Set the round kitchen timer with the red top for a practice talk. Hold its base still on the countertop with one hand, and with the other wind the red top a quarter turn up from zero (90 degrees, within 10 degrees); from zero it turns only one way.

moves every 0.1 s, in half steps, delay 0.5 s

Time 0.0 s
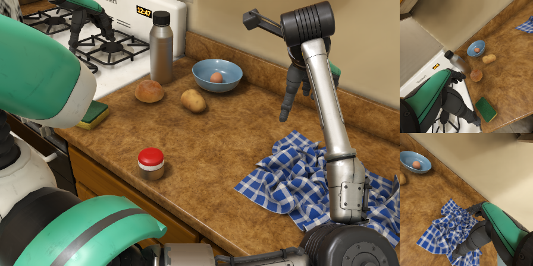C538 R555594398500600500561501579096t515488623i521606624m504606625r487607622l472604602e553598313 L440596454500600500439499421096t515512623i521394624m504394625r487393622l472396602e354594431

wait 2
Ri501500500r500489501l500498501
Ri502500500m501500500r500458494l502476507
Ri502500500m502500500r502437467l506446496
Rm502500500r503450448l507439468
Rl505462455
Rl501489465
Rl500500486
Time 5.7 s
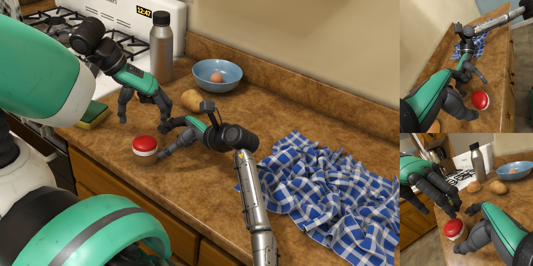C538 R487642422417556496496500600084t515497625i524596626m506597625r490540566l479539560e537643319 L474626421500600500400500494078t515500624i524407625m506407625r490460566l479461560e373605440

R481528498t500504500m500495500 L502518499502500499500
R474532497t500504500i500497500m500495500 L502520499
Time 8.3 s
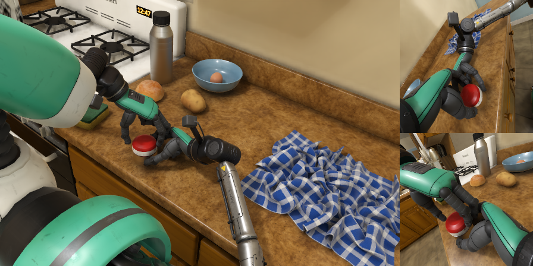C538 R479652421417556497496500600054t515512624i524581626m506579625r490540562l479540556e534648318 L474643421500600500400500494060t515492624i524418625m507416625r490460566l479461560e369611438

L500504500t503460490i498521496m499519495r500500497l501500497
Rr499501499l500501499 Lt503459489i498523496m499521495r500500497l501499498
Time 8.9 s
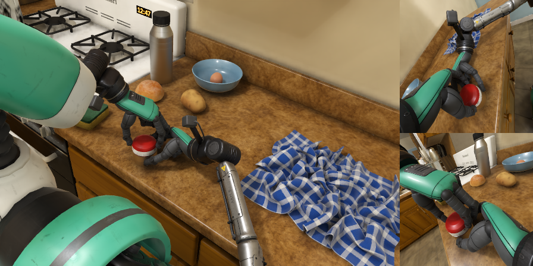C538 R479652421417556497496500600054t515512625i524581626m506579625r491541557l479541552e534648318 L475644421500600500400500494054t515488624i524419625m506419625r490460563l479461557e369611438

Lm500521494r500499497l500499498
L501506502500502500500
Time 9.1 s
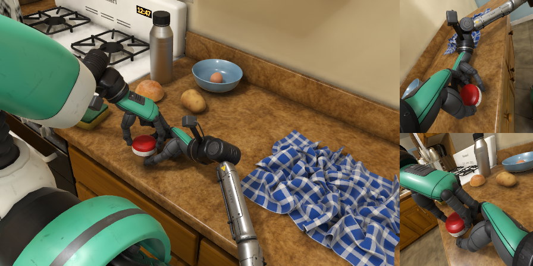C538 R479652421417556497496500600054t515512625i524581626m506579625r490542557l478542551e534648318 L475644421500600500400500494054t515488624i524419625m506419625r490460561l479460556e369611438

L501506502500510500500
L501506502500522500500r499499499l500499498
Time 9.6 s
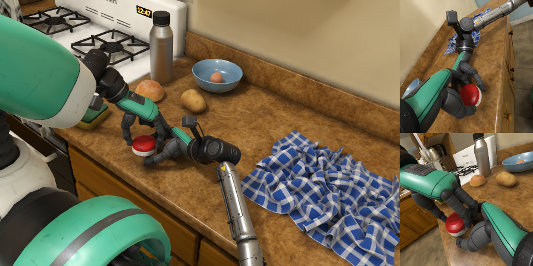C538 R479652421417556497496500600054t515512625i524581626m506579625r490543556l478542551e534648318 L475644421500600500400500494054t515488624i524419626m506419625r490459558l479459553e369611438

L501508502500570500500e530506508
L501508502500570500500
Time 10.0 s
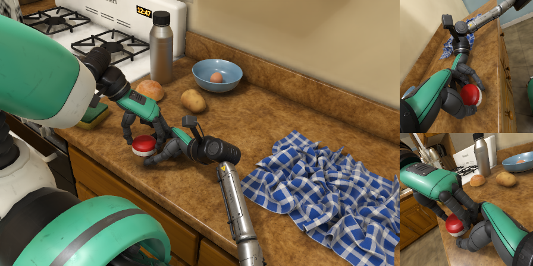C538 R479652421417556497496500600054t515512625i524581626m506579625r490543556l478542551e534648318 L475644421500600500401500511054t516488625i524420626m506419625r490458556l478458551e370612438

L501508502498570501500t500460489
L501508502501570502500
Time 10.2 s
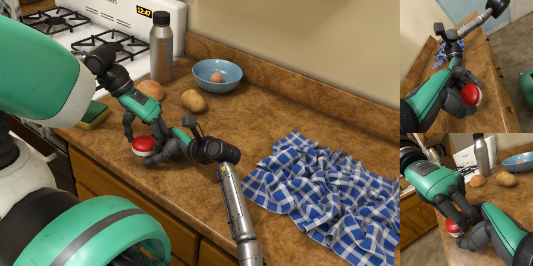C538 R479652421417556497496500600054t516512625i524581626m506579625r490543556l478542551e534648318 L475644421500600501409500540054t517488625i524419626m506419625r490457556l478458551e373613439

L499508503501568502500
L499508503498564501500
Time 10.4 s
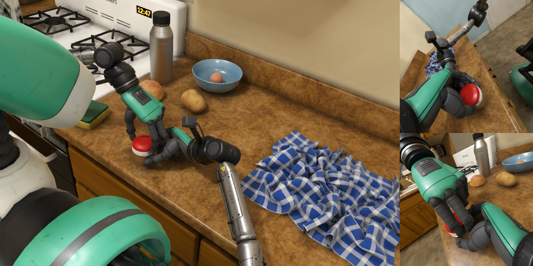C538 R479652421417556497496500600054t516512625i524581626m506579625r490543556l478542551e534648318 L475643421500600501418499557053t517488625i524419626m506419625r490457556l478458550e375613439

L499508503498554501500e547496500
L501508502500538500500
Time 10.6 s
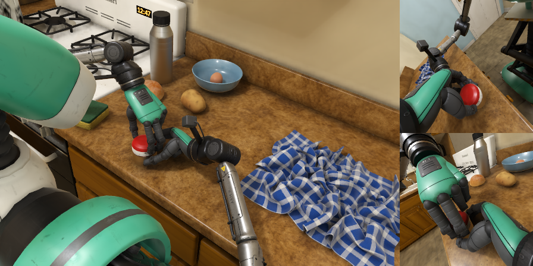C538 R479652421417556497496500600054t516512625i524581626m506579625r490543556l478542551e534648318 L475643421500600500440500580053t517488625i524419626m506419625r490457556l478458550e384615441

L501508502501524502500
L499508503501514502500t499460489
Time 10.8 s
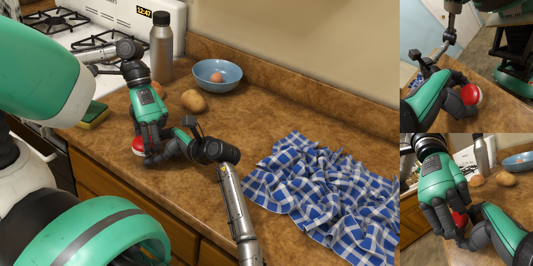C538 R479652421417556497496500600054t516512625i524581626m506579625r490543556l478542551e534648318 L475643421500600501462499593053t517488625i524419626m506419625r490457556l478458550e391616441

hold
hold
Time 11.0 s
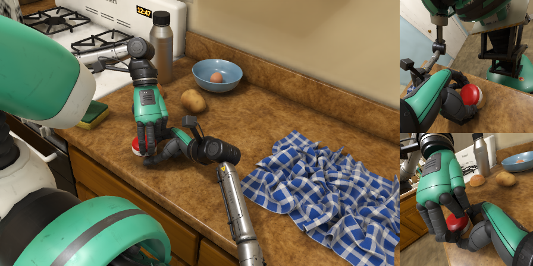C538 R479652421417556497497500600054t516512625i524581626m506579625r490543556l478542551e534648318 L475643421500600500484500599053t517488625i524419626m506419625r490457556l478458550e396615441

L501508502498500501500
Rt501531493i499483497m499484496 Lt500469493i499517497m500515496
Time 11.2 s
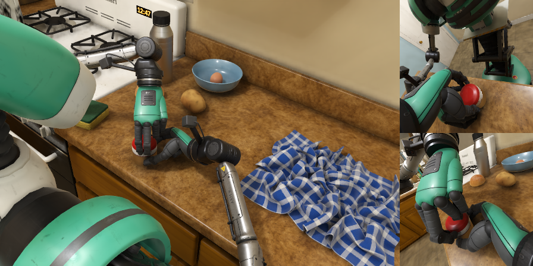C538 R479652421417556497497500600054t516512625i524581626m506579625r490543556l478542551e534648318 L475643421500600500495500600053t517488625i524419626m506419625r490457556l478458550e398615441

Rt500511499i500494499m500495499 Lt500489499i499506499m500505499
Rt500499500i500501500m500501500 Lt500501500i500499500m500499500
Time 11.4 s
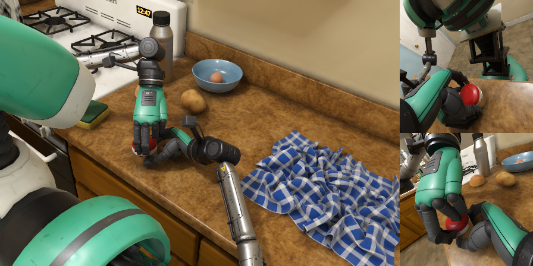C538 R479652421417556497497500600054t516512625i524581626m506579625r490543556l478542551e534648318 L474643421500600501499499600053t516488625i524419626m506419625r490457556l478458550e399615441

Rt500499500i500501500m500501500 Lt500501500i500499500m500499500
Rt500499500i499502500m500501500 Lt500501500i500499500m500499500
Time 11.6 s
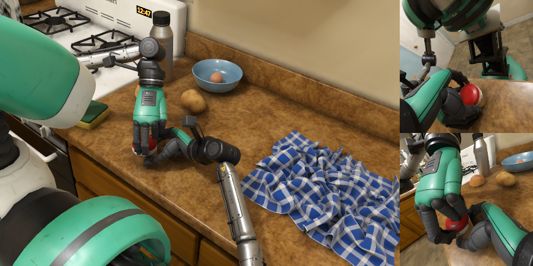C538 R479652421417556497497500600054t516512625i524581626m506579625r490543556l478542551e534648318 L474643421500600501499499600053t515488625i524419626m506419625r490457556l478458550e399615441

Rt500498500i499502500m500502500 Lt500501500i500498500m500498500
Rt500494499i500505500m500505500r500499501l500499501 Lt500506499i500495500m500495500r500501501l500501501
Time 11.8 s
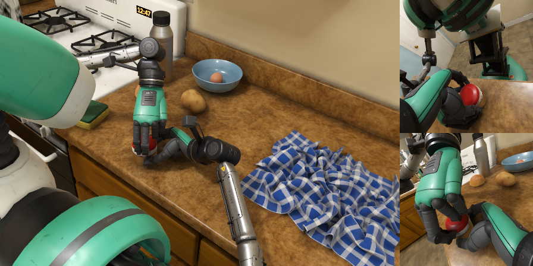C538 R479652421417556497497500600054t516511625i524581626m506579625r490543556l478542551e534648318 L474643421500600500499500600054t515488624i524419626m506419625r490457556l478458550e399615441

Rt499491499i500510500m500511500r500500503l500500503 Lt500510500i499488500m500489500r500501502l501503503
Rt499491500i500510500m500511500r500499505l500499504 Li500491500m500491500r500502506l500501504
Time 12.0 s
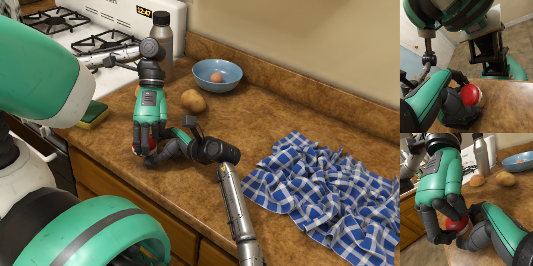C538 R479652421417556497496500600057t516510625i524583625m506581625r490543556l478542551e534648318 L474644421500600500499500600057t516490624i524418625m506417625r490457556l478458550e399615441

Rt499495500i500506500m500507500r500497505l501497504 Lt500504500i500497500m500496500r500501504l500501503
Ri500501500r500498505l501498505 Lt499500500m500501500r500501507l501501506
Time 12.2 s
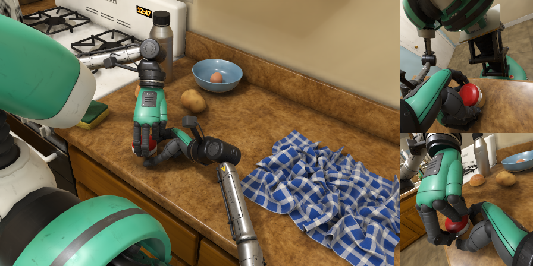C538 R479652421417556497496500600059t516509625i524584625m506582625r490543556l478542551e534648318 L475644421499600500499500600059t516491624i524417625m506416625r490457556l478458550e399615441

Rt500501500i500499500r500499505l501499505 Lr500501505l501501504
Rl500500504 L500498500r500501503l501500504
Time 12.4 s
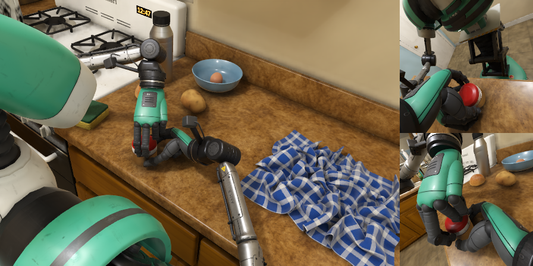C538 R479652421417556497496500600065t516506624i524587626m506585625r490543557l478541552e534648318 L475644421499600500499500600065t516494624i524413625m506413625r490457556l478459551e399615441

Rl500500504 L500488500t500499500r500500502
R500500500 L500476500r500500501l500500501
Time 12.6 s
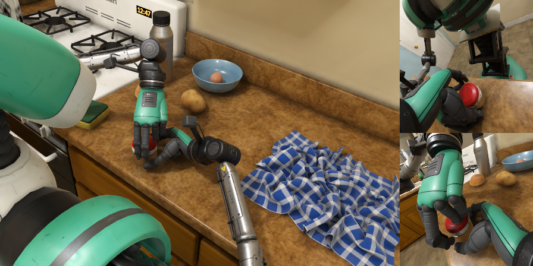C538 R479652421417556497496500600079t515499624i524594626m506593625r490542560l478541554e534648318 L475644421499600500499500600079t516500624i524406626m506406625r490459560l478460554e399615441

R510492502 L500454500
R525484501 L500434500
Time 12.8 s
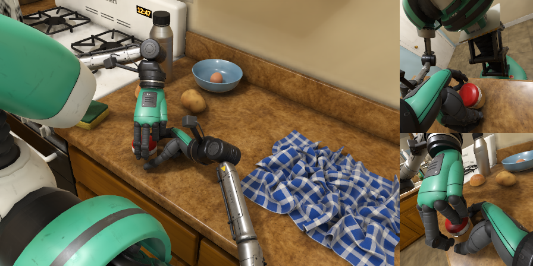C538 R479652421417556497496500600080t515499624i524595626m506594625r490540562l479539557e534648318 L475644421499600500499500600078t515500624i524407626m506407625r490459562l478461556e399615441

R549470501l500500499 L500424500
R570460502 L499426498e515462504
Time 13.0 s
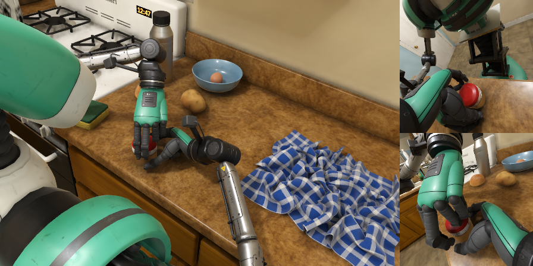C538 R479652421417556497496500600080t515499624i523594626m506594625r490540565l479539560e534648318 L475644421499600500499500600077t515500624i524408626m506408625r490460565l479461558e399615441

R581460503l500500498 L499432498e509454505
R584464504 L500444500e504454503
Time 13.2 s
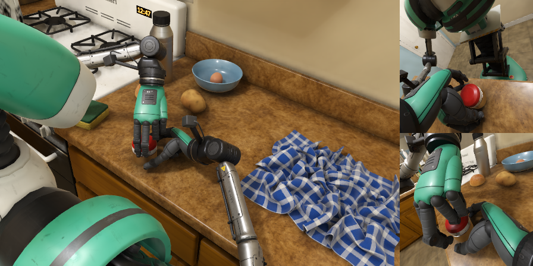C538 R479652421417556497496500600079t515500624i523594626m506594625r490540566l479539561e534648318 L475642421500600500499500600076t515499624i524408626m506408625r490460566l479461559e399614441

R577470503 L500460500e504468500
R566476504 L499474498
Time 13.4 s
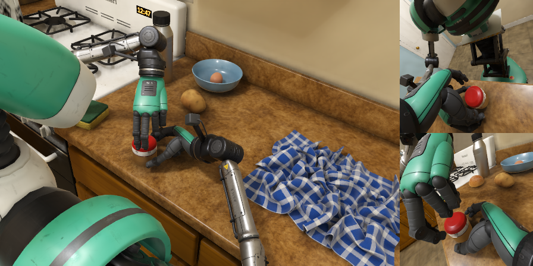C538 R482651421417556497496501600079t515500624i523594626m506594625r490540566l479539562e534647318 L475635421500600500499500600076t515499624i524408626m506408625r490460566l479461559e400612441

R547484502
R529492500 L500498500
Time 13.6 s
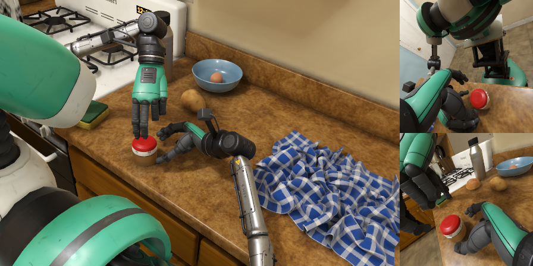C538 R491645421417556497496500600079t515500624i523594626m506594625r490540566l479539561e537643318 L475625421500600500499500600076t515499624i524408626m506408625r490460566l479461559e402605442

R513496500
hold
